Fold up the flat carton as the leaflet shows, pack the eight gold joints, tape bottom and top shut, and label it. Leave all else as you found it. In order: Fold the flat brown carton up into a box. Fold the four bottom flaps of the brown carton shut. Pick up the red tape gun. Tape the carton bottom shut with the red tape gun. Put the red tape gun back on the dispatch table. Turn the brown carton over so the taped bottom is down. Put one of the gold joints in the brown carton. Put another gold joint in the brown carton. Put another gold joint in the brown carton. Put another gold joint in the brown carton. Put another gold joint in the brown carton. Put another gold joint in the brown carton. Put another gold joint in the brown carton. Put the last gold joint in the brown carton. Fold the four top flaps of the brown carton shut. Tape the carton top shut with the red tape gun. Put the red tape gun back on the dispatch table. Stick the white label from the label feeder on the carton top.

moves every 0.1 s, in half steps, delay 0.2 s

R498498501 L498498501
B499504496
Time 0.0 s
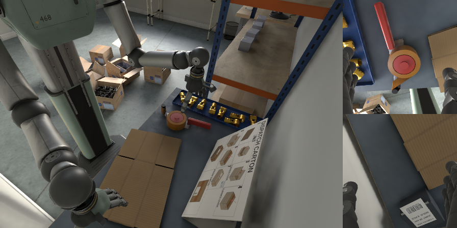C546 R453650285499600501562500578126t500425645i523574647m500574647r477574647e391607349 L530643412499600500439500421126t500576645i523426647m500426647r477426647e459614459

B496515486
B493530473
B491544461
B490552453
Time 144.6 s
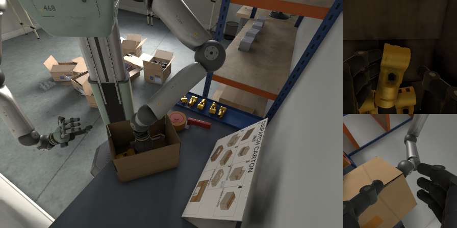C546 R407656378588454510464419454050t500466645i523533646m500533647r477533647e326603394 L478686355504599487531486406051t500534645i523466647m500465647r477467647e533569385

hold
hold
L499498503t500504500i500497500m500498500r500496500
L498498504t500507500i500493500m500493500r500492500
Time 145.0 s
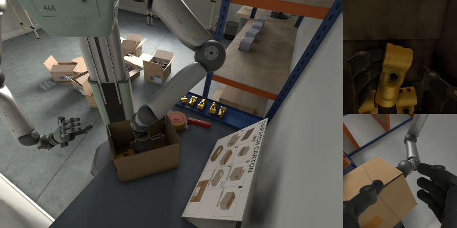C546 R407656378588454510464419454050t500466645i523533646m500533647r477533647e326603394 L478686355504599487531486406050t500534645i523467647m500467647r477467646e533569385

L497498507t500509500i500492500m500491500r500489500
L497498507r500490500
L499500506r500496500
L499500506r500501500
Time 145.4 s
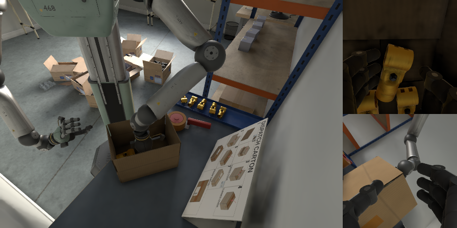C546 R407656378588454510464419454050t500466645i523533646m500533647r477533647e326603394 L478685355504599487531486406063t500541645i523460647m500461647r477458646e533569385

Li500499500
hold
Li500498500
Lm500498500
Lt500499500i500499500m500499500
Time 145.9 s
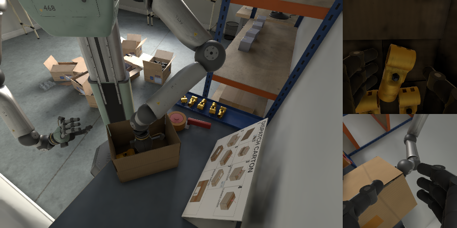C546 R407656378588454510464419454050t500466645i523533646m500533647r477533647e326603394 L477686356504599487531486406064t500542645i523460647m500460647r477459646e534570386

Lt500496500i500504500m500504500r500504500
Lt500495500i500505500m500505500r500505500
Lt500495500i500505500r500505500
Lt500495500i500505500m500505500r500505500
Lt500495500i500504500m500504500r500505500
Lt500497500i500502500m500502500r500502500
Lt500490498i500505499m500505499r500505499
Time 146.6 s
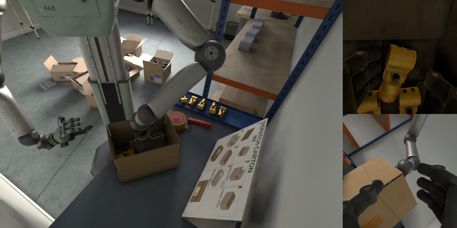C546 R407656378588454510464419454050t500466645i523533646m500533647r477533647e326603394 L477686356504599487531486406054t500537645i523465647m500465647r477465646e534570386

Lt500499500i500501500m500501500r500501500
L499484503t500494499i500504500m500504500r500504500
L499460506t500502500i500499500m500499500r500501500
L497424507r500501500e517464493
L498388511e522448490
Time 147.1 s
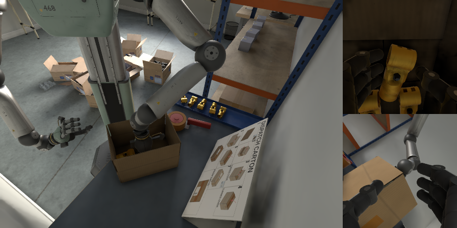C546 R407656378588454510464419454050t500466645i523533646m500533647r477533647e326603394 L477682356504599487531486406046t500532644i523469647m500468647r477468646e535568386

L496364512e521442488
L496354512502498499500e517438482
L523372528503480501500e529424497
L561410556507452503500e550428539
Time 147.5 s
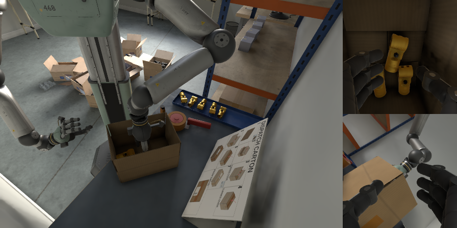C546 R407656378588454510464419454050t500466645i523533646m500533647r477533647e327603394 L476654358504599486531486406049t500534644i523467646m500467646r477468646e540555384

L585438573508430504500e565442579
L595450581509420506500
L594462580509418503500
L587472574508414502500
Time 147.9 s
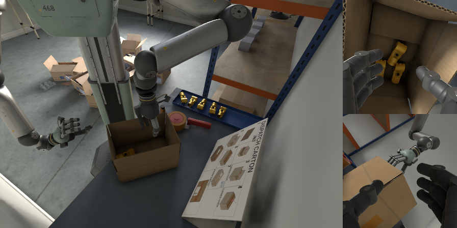C546 R407656378588454510464419454050t500466645i523533646m500533647r477533647e326603394 L490639370505600492565491425049t500534644i523467646m500467646r477468646e553541400

L581484568507412500500
L578496563507414500500
L576508560506414498500
L574518557505414497500
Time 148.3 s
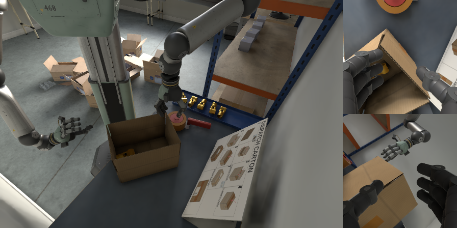C546 R407656378588455510464419454050t500466645i523533646m500533647r477533647e327603394 L511634388505600502599495488049t500534644i523467646m500467646r477468646e561533427

L570526555502416496500
L568532551501416494500
L566540550501416494500
L565546548499416496500
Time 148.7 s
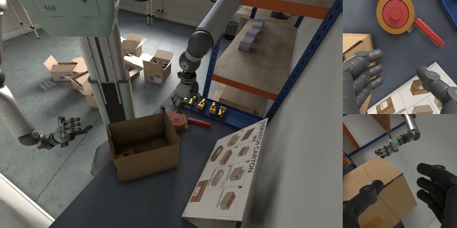C546 R407656378589455510464419454050t500466645i523533646m500533647r477533647e327603393 L528640401505600508585492552049t500534644i523467646m500467646r477468646e560527444

L567550547499414496500e494490535
L570554547498414494500e497500524
L570556547497416495500
L572560551497414495500
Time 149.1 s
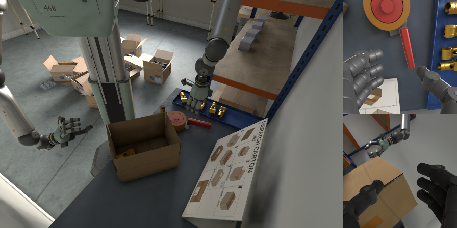C546 R407656378589455510464419454050t500466645i523533646m500533647r477533647e327603393 L541650410502600510543490590049t500534644i523467646m500467646r477468646e559524451

L576560550497414495500
L579560551496414498500
L584556555496414498500
L588552557496414498500e508518466
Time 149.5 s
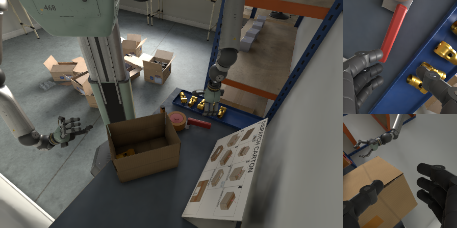C546 R407656378589455510464419454050t500466645i523533646m500533647r477533647e327603393 L558664421500600508479492597049t500534644i523467646m500467646r477468646e559526450

L593548561496414498500e510524453
L598544565497414499500
L575528548498436501500
L531508518497474499500
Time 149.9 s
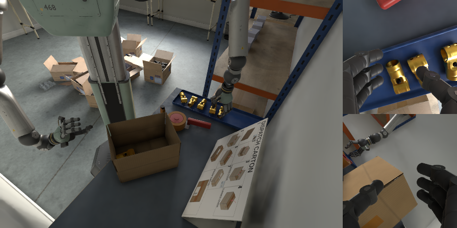C546 R407656378589455510464419454050t500466645i523533646m500533647r477533647e327603393 L578676434496600504424494564049t500534644i523467646m500467646r477468646e560532441

hold
hold
hold
hold
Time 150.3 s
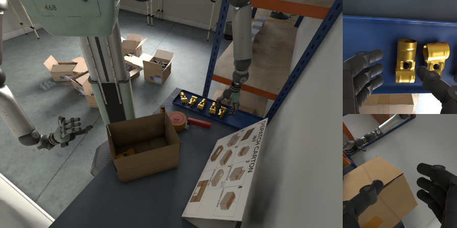C546 R407656378589455510464419454050t500466645i523533646m500533647r477533647e327603393 L585678438495600502412494548049t500534644i523467646m500467646r477468646e560534439

L501500502
hold
L498500501
hold
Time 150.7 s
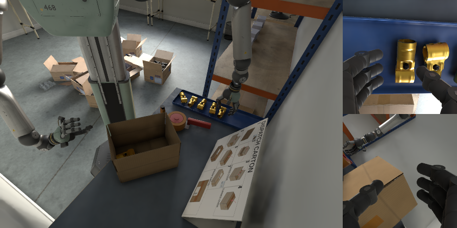C546 R407656378589455510464419454050t500466645i523533646m500533647r477533647e327603393 L585678438495600502413495548049t500534644i523467646m500467646r477468646e560534439

hold
L498502504
L497522507498498494500t500497500i500503500m500504500r500503500
L494542509496496491500t500496500i500505500m500505500r500505500e494540484
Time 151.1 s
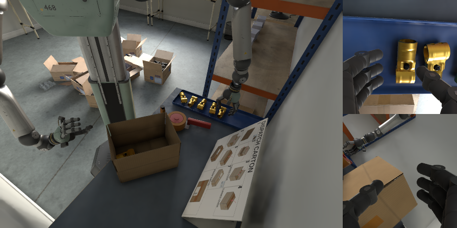C546 R407656378588455510464419454050t500466645i523533646m500533647r477533647e327603393 L585678438495600502413495548049t500534644i523467646m500467646r477468646e560535439

L494538509496498493500
L497526509t500501500i500505500m500505500r500504500
L498510501i500505500m500505500r500504500
L500500500i500505500m500505500r500504500
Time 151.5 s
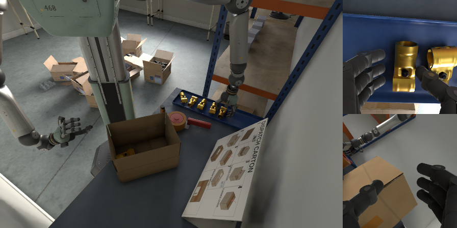C546 R407656378589455510464419454050t500466645i523533646m500533647r477533647e327603393 L585686439499600500412499547042t500531644i523471646m500471646r477472646e560541436

Li500505500m500505500r500504500
Li500505500m500505500r500504500
Li500505500m500505500r500504500
Li500504500m500505500r500504500
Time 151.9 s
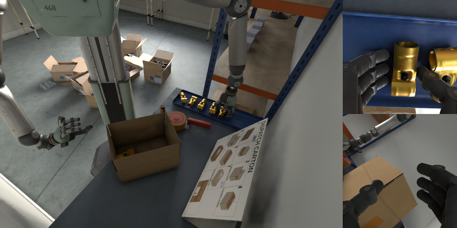C546 R407656378589455510464419454050t500466645i523533646m500533647r477533647e327603393 L585687439500600500412500547038t500533644i523477646m500477646r477476646e560542436

L497498502i500504500m500505500r500504500
L497496502i500505500m500505500r500504500
Lm500505500r500504500
Lt500501501i500505500m500499500r500504500
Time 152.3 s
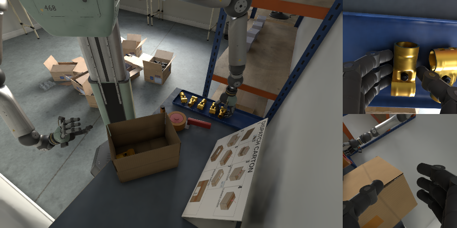C546 R407656378589455510464419454050t500466645i523533646m500533647r477533647e327603393 L585687439500600500412500547033t500533644i523482646m500483647r477481646e560542436

Li500505500m500498500r500504500
Li500505500r500504500
Li500505500r500504500
Li500499500r500504500
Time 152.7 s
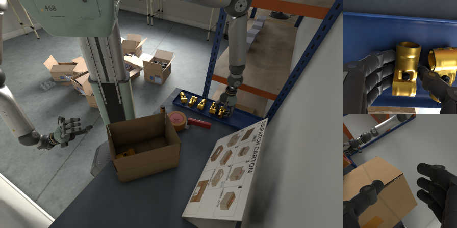C546 R407656378589455510464419454050t500466645i523533646m500533647r477533647e327603393 L585686439500600500412500547034t500534645i523487647m500483647r477486646e560541436

Lr500504501
Lr500504501
Lt500494499i500504499m500503499r500501499
Lt500486497i500509497m500507498r500505497
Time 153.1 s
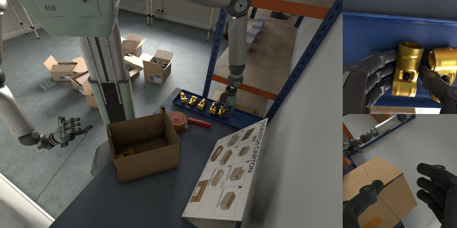C546 R407656378589455510464419454050t500466645i523533646m500533647r477533647e327603393 L585686439500600500412500547035t500535645i523487647m500483647r477490647e560541436

Lt500478494i500512496m500510496r500508495
Lt500485496i500509497m500506498r500508497
Lt500485496i500511496m500506498r500509496
hold
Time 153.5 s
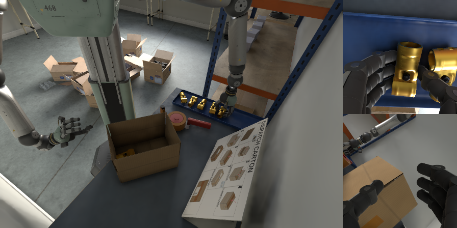C546 R407656378589455510464419454050t500466645i523533646m500533647r477533647e327603393 L585686439500600500412500547027t500531645i523488647m500487645r477489646e560541436

hold
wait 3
L498490501
L498476501
L498452501
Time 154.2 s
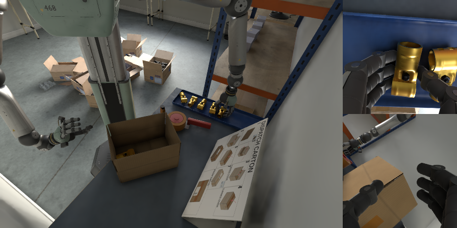C546 R407656378589455510464419454050t500466645i523533646m500533647r477533647e327603393 L585686439500600500412500547027t500531645i523488647m500486646r477489646e560541436

L490432499
L455424479500504500500t500484496i500512496m500507498r500510496
L419424458500508500500t500481495i500513495m500508498r500511496
L401426445498510501500t500479494i500514494m500509497r500512495
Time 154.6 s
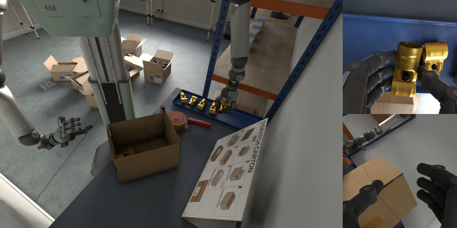C546 R407656378589455510464419454050t500466645i523533646m500533647r477533647e327603393 L581673437500600500412500548027t500531645i523488647m500487646r477489646e560527443

L400428444498510501500
L402430443499510503500
L404430442499508503500i500514494
L404432442501508502500
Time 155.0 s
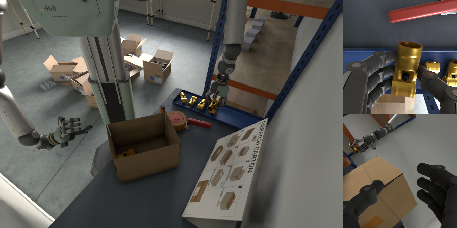C546 R407656378588454510464419454050t500466645i523533646m500533647r477533647e327603393 L557656422500600499417500555027t500531645i523489647m500487646r477490647e558514450

L401436438500510500500
L400440437501518502500
L399444435505532504500
L396450430509554503500
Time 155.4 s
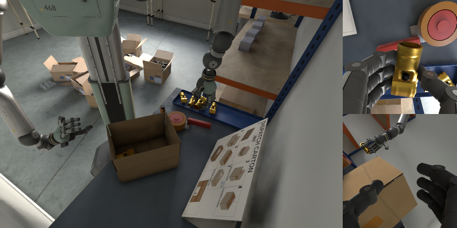C546 R407656378588454510464419454050t500466645i523533646m500533647r477533647e327603393 L539644410499600500422500562027t500531645i523489647m500487646r477490647e557511451

L398456429511570505500
L396466427513578508500
L396476430513572508500
L400488432508542504500e481604371
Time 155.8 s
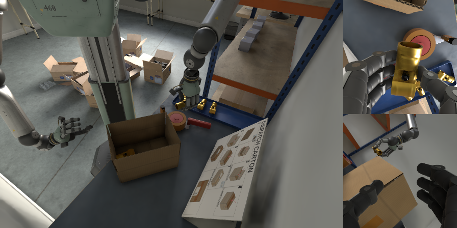C546 R407656378589455510464419454050t500466645i523533646m500533647r477533647e327603393 L513634392496599510466490594027t500531645i523489647m500487646r477490647e561528435

L405500436e470574371
L404514439503496501500e458546367
L398528436502490499500e445532359
L399542435502488499500e431524363
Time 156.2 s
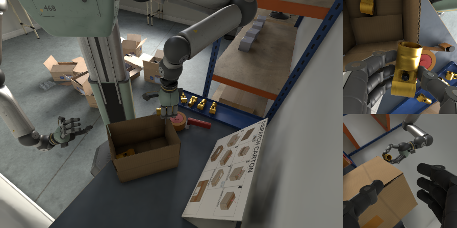C546 R407656378589455510464419454050t500466645i523533646m500533647r477533647e327603394 L492636377496599513476486596027t500531645i523489647m500487646r477490647e555545407

L403556437502488499500e424534385
L427582462500492500500e434552429
L462612501e461562480
L489626524e477564508
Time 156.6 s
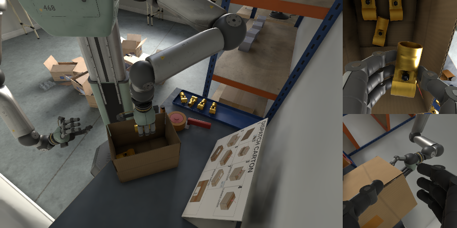C546 R407656378588454510464419454050t500466645i523533646m500533647r477533647e327603394 L475648365496599514469485594027t500531645i523489647m500487646r477490647e540553383

L499626527e478562514
L499614520e477556513
L498594511e478546510
L499564506t500480494i500515493m500509496e483530507
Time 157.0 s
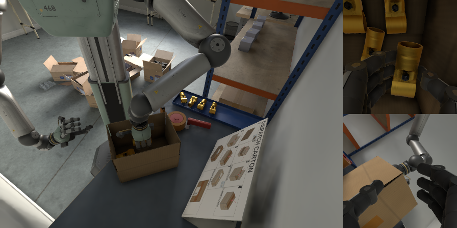C546 R407656378589455510464419454050t500466645i523533646m500533647r477533647e326603394 L473676369496599514469485594027t500531645i523489647m500487646r477490647e534567384

L499534506
L501514504
L501506504
hold
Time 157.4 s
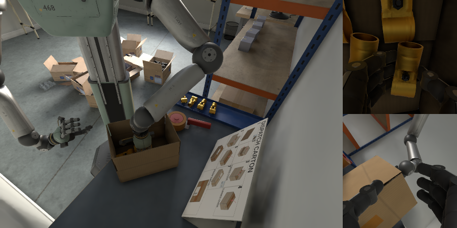C546 R407656378588455510464419454050t500466645i523533646m500533647r477533647e327603393 L473685369496599514469486594026t500531645i523489647m500487646r477490647e532571385

hold
Lt500485497i500510496m500506498r500508497
Lt500496499i500503499m500502499r500502499
Lt500501500i500499500m500499500r500499500
hold
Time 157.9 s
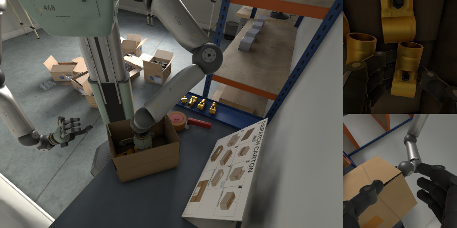C546 R407656378588454510464419454050t500466645i523533646m500533647r477533647e327603393 L473685370495599514469485594027t500532645i523489647m500487646r477489647e532571385

Lt500501500i500499500m500499500r500499500
Li500499500r500498500
Lt500504500i500496500m500497500r500496500
Lt500508500i500489500m500489500r500491500
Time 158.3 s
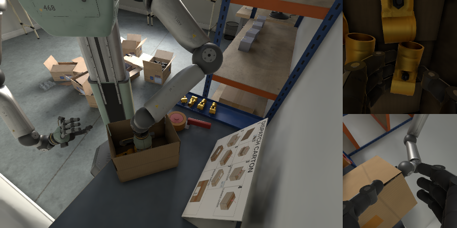C546 R407656378588454510464419454050t500466645i523533646m500533647r477533647e327603393 L473686369495599514469485594031t500533645i523488647m500485646r477488647e532571385

Lt500513499i500482499m500480500r500485500
Lt500514499i500478499m500478500r500483500
Lt500513499i500478498m500482499r500487500
Lt500510499i500488499m500488499
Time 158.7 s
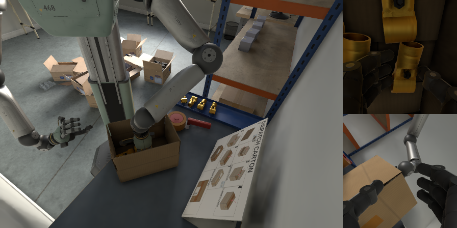C546 R407656378588454510464419454050t500466645i523533646m500533647r477533647e327603393 L473686369496599514469486594050t500539645i523476646m500472646r477477647e532571385

Li500494500m500498500
Lm500501501
Lt500505499i500494501m500503501
Lt500504499i500494501m500504501
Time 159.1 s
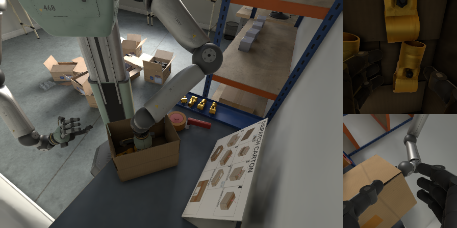C546 R407656378588455510464419454050t500466645i523533646m500533647r477533647e327603393 L473686370496599514469485594067t500546645i523467645m500461646r477468647e531571385

Lt500503499i500494501m500504500
Lt500502499i500494501m500503500
Lt500502499i500494501m500502500
Lt500502500
Lt500502500i500495501m500501500
Lt500501500
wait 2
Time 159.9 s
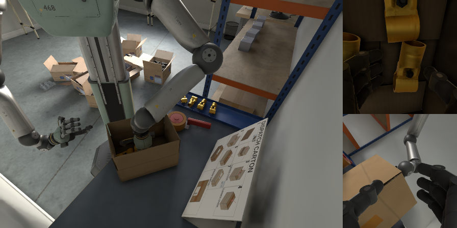C546 R407656378588455510464419454050t500466645i523533646m500533647r477533647e327603393 L473686370496599514469485594061t500545645i523466647m500467647r477467647e532571385

Lt500501500
Lt500500499i500497500
hold
hold
Lt500501500i500498500
hold
hold
Li500498500
Li500499500
Lt500501501
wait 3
Li500500499
hold
Lt500499500
Lt500499499i500501500
hold
hold
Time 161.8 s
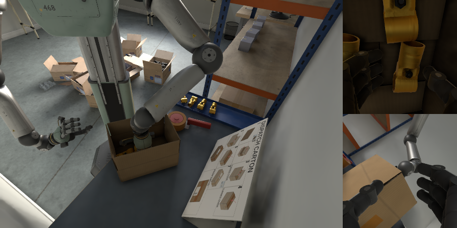C546 R407656378588454510464419454050t500466645i523533646m500533647r477533647e327603393 L473686370496599514469486594059t500543645i523467646m500467647r477467647e532571385

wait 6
Lt500501500
L499494503
L502474499
L503444493
L504406488496506501500
L505374482492514498500e532438491
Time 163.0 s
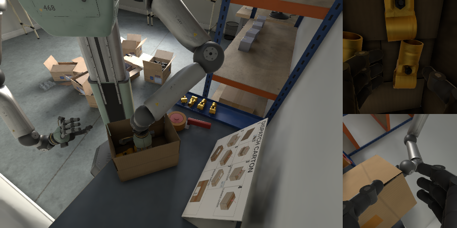C546 R407656378588454510464419454050t500466645i523533646m500533647r477533647e327603393 L473677369495599513470486594059t500544645i523467646m500467647r477467647e534569385

L504358485487520499500t500499500e532428491
L512358492486520500500t500498500e536422500
L547382512489508498500t500497500e548416526
L581412535497494495500t500497500e564424563
